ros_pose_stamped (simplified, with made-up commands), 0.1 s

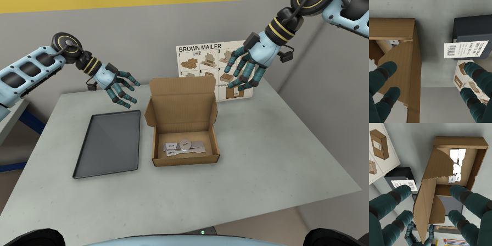R 508 -156 1169, 11 41 -90, -99 -4 -14, 45, tips 19 -31 131, 19 31 131, -19 31 131, -19 -31 131. L 558 200 1064, 3 -62 -78, 100 6 -1, 80, tips 19 48 131, 19 -48 131, -19 -48 131, -19 48 131. Base. Head 0 52. Camera 130 -2 1433, 61 0 -79, 0 -100 0
right_pose: {position: {x: 0.5080, y: -0.1562, z: 1.1687}, orientation: {x: -0.713, y: 0.667, z: 0.101, w: 0.193}}
right_gripper: {position: 0.0454}
right_thumb: {thumb_x: 0.0186, thumb_y: -0.0309, thumb_z: 0.1313}
right_index: {index_x: 0.0186, index_y: 0.0307, index_z: 0.1307}
right_middle: {middle_x: -0.0186, middle_y: 0.0314, middle_z: 0.1310}
right_ring: {ring_x: -0.0186, ring_y: -0.0314, ring_z: 0.1309}
left_pose: {position: {x: 0.5577, y: 0.1999, z: 1.0643}, orientation: {x: 0.645, y: 0.690, z: -0.229, w: 0.237}}
left_gripper: {position: 0.0801}
left_thumb: {thumb_x: 0.0188, thumb_y: 0.0479, thumb_z: 0.1309}
left_index: {index_x: 0.0186, index_y: -0.0484, index_z: 0.1312}
left_middle: {middle_x: -0.0186, middle_y: -0.0480, middle_z: 0.1312}
left_ring: {ring_x: -0.0186, ring_y: 0.0481, ring_z: 0.1310}
base: {forward: 0.0000, left: 0.0000, turn_left: 0.000}
head: {pan: -0.001, tilt: 0.909}

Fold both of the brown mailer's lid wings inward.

right_pose: {position: {x: 0.5000, y: -0.0915, z: 1.1966}, orientation: {x: -0.723, y: 0.679, z: -0.012, w: 0.126}}
right_gripper: {position: 0.0457}
right_thumb: {thumb_x: 0.0186, thumb_y: -0.0309, thumb_z: 0.1305}
right_index: {index_x: 0.0186, index_y: 0.0310, index_z: 0.1304}
right_middle: {middle_x: -0.0186, middle_y: 0.0314, middle_z: 0.1309}
right_ring: {ring_x: -0.0186, ring_y: -0.0319, ring_z: 0.1311}
left_pose: {position: {x: 0.5592, y: 0.2018, z: 1.0648}, orientation: {x: 0.644, y: 0.692, z: -0.224, w: 0.237}}
left_gripper: {position: 0.0802}
left_index: {index_x: 0.0186, index_y: -0.0485, index_z: 0.1311}
left_middle: {middle_x: -0.0186, middle_y: -0.0478, middle_z: 0.1312}
left_ring: {ring_x: -0.0186, ring_y: 0.0480, ring_z: 0.1311}
base: {forward: -0.0002, left: -0.0002, turn_left: 0.000}
